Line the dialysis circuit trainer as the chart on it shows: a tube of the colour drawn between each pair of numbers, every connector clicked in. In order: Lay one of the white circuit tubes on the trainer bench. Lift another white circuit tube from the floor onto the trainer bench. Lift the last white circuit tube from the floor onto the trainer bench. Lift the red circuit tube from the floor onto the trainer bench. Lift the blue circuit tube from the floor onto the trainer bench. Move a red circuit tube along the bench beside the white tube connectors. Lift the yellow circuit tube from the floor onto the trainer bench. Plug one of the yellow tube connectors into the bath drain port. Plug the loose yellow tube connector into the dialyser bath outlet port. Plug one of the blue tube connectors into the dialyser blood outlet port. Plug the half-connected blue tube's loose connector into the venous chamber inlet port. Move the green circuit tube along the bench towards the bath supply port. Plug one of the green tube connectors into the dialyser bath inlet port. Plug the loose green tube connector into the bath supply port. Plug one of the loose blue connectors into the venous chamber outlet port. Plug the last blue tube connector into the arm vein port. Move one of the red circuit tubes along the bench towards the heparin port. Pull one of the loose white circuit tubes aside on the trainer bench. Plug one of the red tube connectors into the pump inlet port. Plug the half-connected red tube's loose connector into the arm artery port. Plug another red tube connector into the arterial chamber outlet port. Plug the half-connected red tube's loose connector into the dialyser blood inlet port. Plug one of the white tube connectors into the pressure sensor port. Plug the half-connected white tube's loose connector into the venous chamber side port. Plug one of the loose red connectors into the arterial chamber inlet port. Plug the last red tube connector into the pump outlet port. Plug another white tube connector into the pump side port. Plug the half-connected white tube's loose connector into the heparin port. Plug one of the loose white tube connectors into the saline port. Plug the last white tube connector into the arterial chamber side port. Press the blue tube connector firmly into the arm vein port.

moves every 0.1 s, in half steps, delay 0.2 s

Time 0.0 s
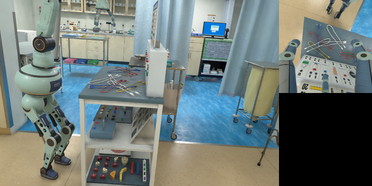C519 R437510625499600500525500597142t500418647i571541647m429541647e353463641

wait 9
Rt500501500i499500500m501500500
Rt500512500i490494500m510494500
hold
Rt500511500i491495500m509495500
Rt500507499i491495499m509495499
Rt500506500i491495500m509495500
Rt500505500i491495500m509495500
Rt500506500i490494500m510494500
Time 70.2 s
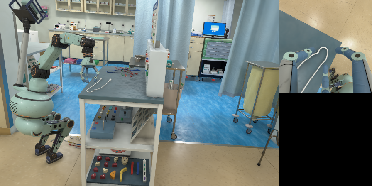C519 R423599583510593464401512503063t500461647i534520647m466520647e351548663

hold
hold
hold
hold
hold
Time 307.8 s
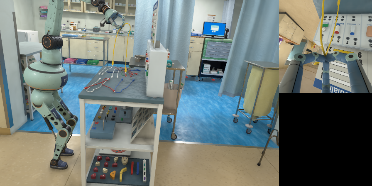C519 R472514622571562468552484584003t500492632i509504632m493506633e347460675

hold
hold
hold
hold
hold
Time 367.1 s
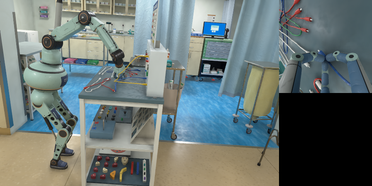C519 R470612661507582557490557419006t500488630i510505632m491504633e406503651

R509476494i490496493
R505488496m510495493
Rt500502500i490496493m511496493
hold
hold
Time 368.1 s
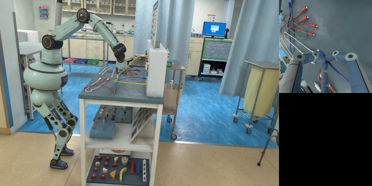C519 R473601659507582557489557419003t500492629i510503633m491502633e403499651

R513430475507542505500
R514434473508548506500
R517438473508552506500
R520440472508554506500t500503499i488496492m512496492
R521444473508552506500t500504499i487495491m513495491
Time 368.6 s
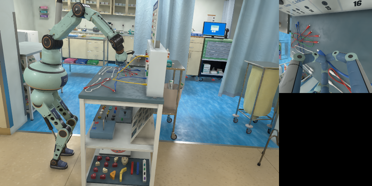C519 R477582653524580556460560431003t500492629i510503633m491502633e393487652

R523448475508552506500t500505498i486495490m514494489
R526450474508554506500i485494488m515494488
R530450475508554506500t500505497
R535454475508554506500
R543454477508552506500
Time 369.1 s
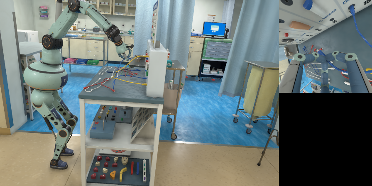C519 R484568645545578544429561464002t500493629i510503633m491503634e386480654

R552458478508552506500
R560464481507546505500
R562472485505538503500
R559484490503526502500
R551490494502516501500
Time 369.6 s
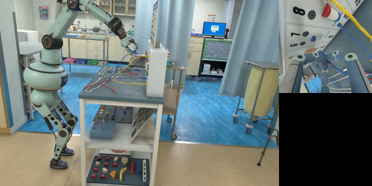C519 R498557639557578526418558504002t500493629i509503633m491503634e388481657

R538496498t500504499i487495490m514495490
R526498499t500502500i488496492m512496492
R513500499
hold
Rt500503499
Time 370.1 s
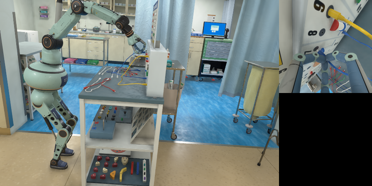C519 R508555638558579521419557513002t500493630i509503634m491503634e393486656

hold
hold
R500502503
R501504506
R501506508
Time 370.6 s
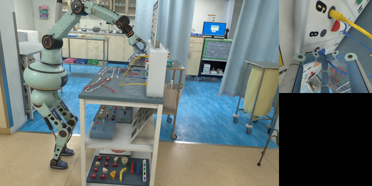C519 R509555638558579521419557513002t500493630i509503634m491503634e393486656

R503508510
R504508512500502503500
R505508511501502506500
R507508507
R509506504499500502500
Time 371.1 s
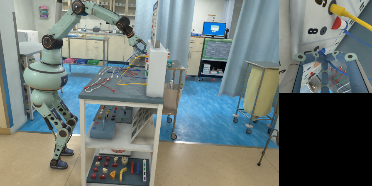C519 R509557640558579521418556513002t500493630i509503634m491503634e394486657

R512502504
R512500501
R510500500
Ri487495491m513494491
R504500501t500504498i486494490m515493489
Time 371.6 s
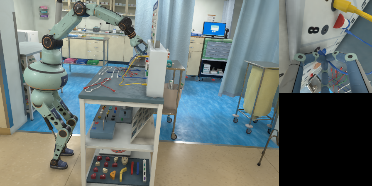C519 R512558641556580521417554513002t500493630i509503634m491503634e397489657

R504500501t500505497i485493488m516493488
Ri484493488m516492487
hold
hold
R509502501500504493500
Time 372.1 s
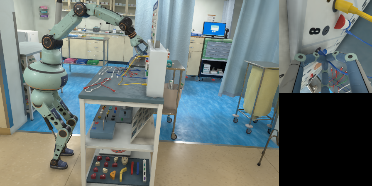C519 R512558641556580521417555513001t500494630i509504634m491503634e397489657

R512502504500508486500
R515500503500508483500
R517500500500506486500m517492487
R518500498500504490500
R518502498499502492500t500505497
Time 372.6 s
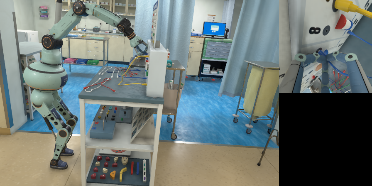C519 R513558642564575518423562517001t500494629i509505634m491504634e395486658

hold
Ri484491487
R510502500
R504502501m517490487
R500502500
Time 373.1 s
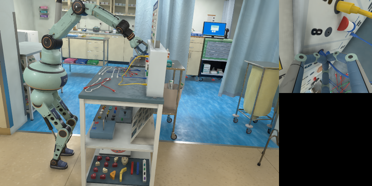C519 R514558641567572517426565518001t500495630i509505634m491505634e394486658

R497502500
hold
Rt500504498i485493489m515493489
Rt500503498i487494490m513494490
hold
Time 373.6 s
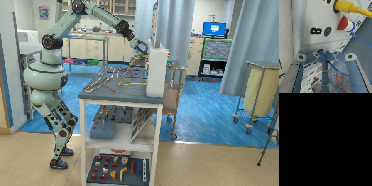C519 R514558642568572517426565518001t500494630i509504634m491504635e393485659

Rt500503498i487494490
Rt500500499i492497493m509497493
R503500500t500493501i500502496m500502496
Rt500489503i506505498m494506498
Rt500490503i507506499m492506499
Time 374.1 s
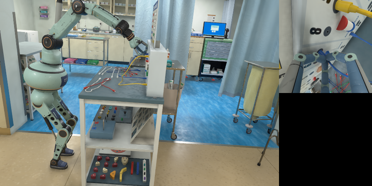C519 R514558642568572517426565518002t500493630i509503634m491503634e393485659

Rt500493502i507505500m492506500
Ri503502500m496502500
Rt500496501i501501500
Rt500496501m501500500
hold
R500498500t500495502
R497498500
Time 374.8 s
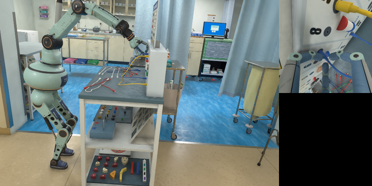C519 R514558642568571517427565518020t500484631i516509632m484510632e393485659

R494498498
R491496499t500497502
R486494500
R480488498t500502499
R472482498t500503499
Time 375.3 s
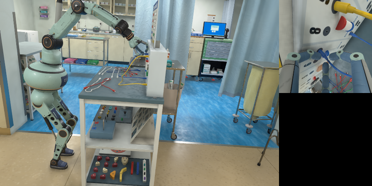C519 R512557641568571517427566518023t500479634i516509632m484510632e392483659

R459478503497498500500
R450478509492492501500
R448480517478478499500
R454488524466464500500
R462494529460456501500
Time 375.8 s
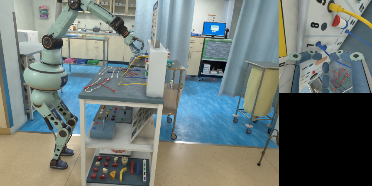C519 R502552642567572516426566511021t500481633i516509632m484510632e382475662

R469498530459454503500
R474500530460454501500
R476500530461454499500
R476502530462454502500
R480502528464454502500
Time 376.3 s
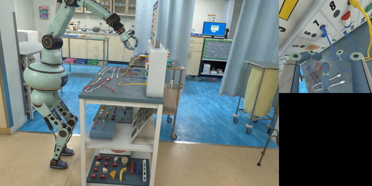C519 R492551650561577515433561457021t500482633i516509632m484510632e376471666

R481502526463452501500
R481504526463452501500
R483502527464452502500
R484502526467450501500
R484504526467448501500
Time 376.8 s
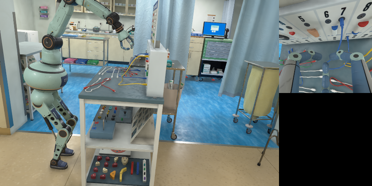C519 R486552657555583513462538416021t500482633i516509632m484510632e373469670

R485504524467450501500
R487504525467450501500
R487504525468448500500
R487504525470448501500
R487504522470448501500
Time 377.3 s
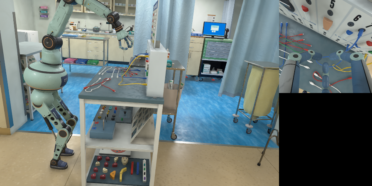C519 R482553664549587511508509401021t500482633i516509632m484510632e371468672

R488504524473448500500
R488504524473448500500
R488504524470448501500
R488504524473446500500
R489506522474446501500
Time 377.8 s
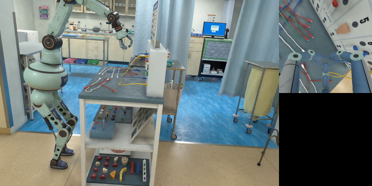C519 R479554670543589510554483418021t500482633i516509632m484510632e370467674

R489506522473446500500
R488506524474446499500
R488504524476446500500
R489504522476444500500
R492504521476444500500
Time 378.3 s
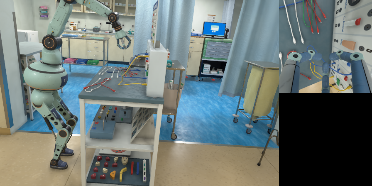C519 R475556676539592508586467461021t500482633i516509632m484510632e369467676

R489504522474444499500
R488504524477444498500
R488506524477444498500
R489506522477446498500
R491506523477446498500
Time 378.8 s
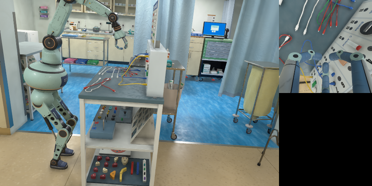C519 R473557682536593507592463512021t500482633i516509632m484510632e368466677

R491506523477444498500
R489506522477444498500
R491506520478444497500
R489506522478444497500
R489504522478444497500
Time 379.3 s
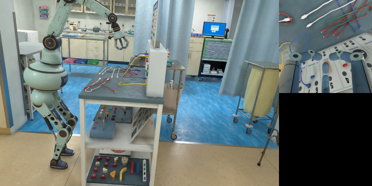C519 R469558688535594505567471568021t500482633i516509632m484510632e367466679

R489504522477444498500
R490506525477444498500
R491506523478444497500
R491506523479446495500
R489506522478446497500
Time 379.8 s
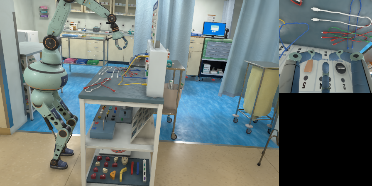C519 R467560694535594504526486595021t500482633i516509632m484510632e366466680

R488506524476444495500
R490506525476444495500
R491506523476446495500
R488508524476446495500
R488506524476446495500
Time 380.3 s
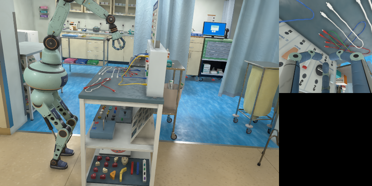C519 R464561701537593503469509595021t500482633i516509632m484510632e364465681

R490506525476446495500
R490506525476444495500
R489506526476446495500
R489506526475446494500
R489508526473446493500
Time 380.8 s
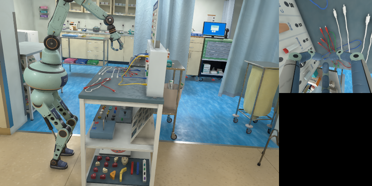C519 R461563707540592503428530563021t500482633i516509632m484510632e363464683

R489508526475446494500
R488508528475446494500
R488508528473446493500
R486508530473448493500
R486510530472448495500
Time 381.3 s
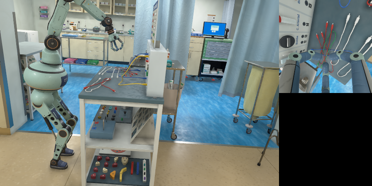C519 R458565714544590502411544511021t500482633i516509632m484510632e361464684

R488510531470448494500
R488510531472450495500
R491506520482468497500
hold
hold
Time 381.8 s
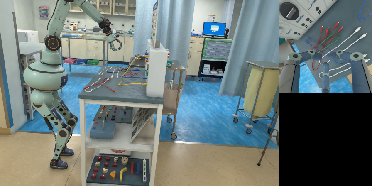C519 R455568722548588500420544458021t500482633i516509632m484510632e361464686

hold
R494504515488478496500
R488508531475458494500
R484512540469450495500
R482512539471452496500
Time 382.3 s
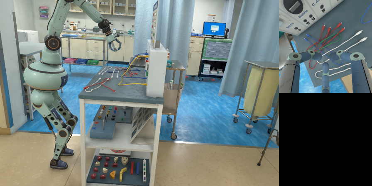C519 R454568725550587501427542446021t500482633i516509632m484510632e361464687

R485510536475458494500
R487510532479466495500
R488510531487478498500
R489508529493490500500
R493504517
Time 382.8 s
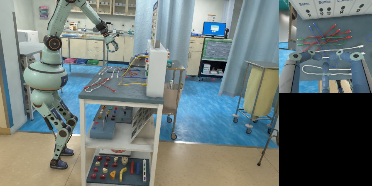C519 R450571733554584500454529416021t500482633i516509632m484510632e362465690

hold
hold
hold
B500498500
B500493501
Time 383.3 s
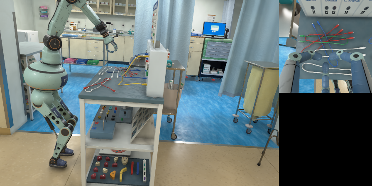C519 R448572737554584499458526413021t500482633i516509632m484510632e363465692

B500485501
B500478502
B500472502
B500469502
R500500500 B500467502
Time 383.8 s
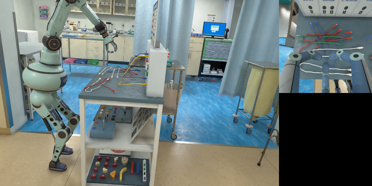C519 R448572731554584500458526413021t500482633i516509632m484510632e362465684

B501468503
B501471503
B500476502
B500482501
B500489501
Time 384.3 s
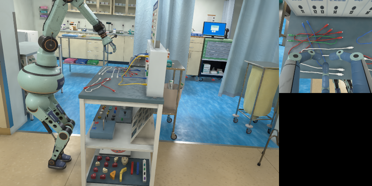C519 R448572715554584500459526413021t500482633i516509632m484510632e362465668

hold
hold
hold
hold
hold
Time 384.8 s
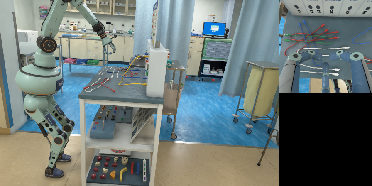C519 R447572711554584500459526413021t500482633i516509632m484510632e362465665

hold
hold
R505500513
R513500526502502501500
R518506537509510501500
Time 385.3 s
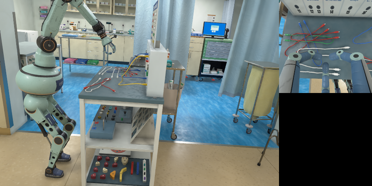C519 R447572712554584500459526413021t500482633i516509632m484510632e363466666

R520512541518520503500
R519516538528532505500
R517516534534540507500
R515514530536542508500
R516514529537544509500
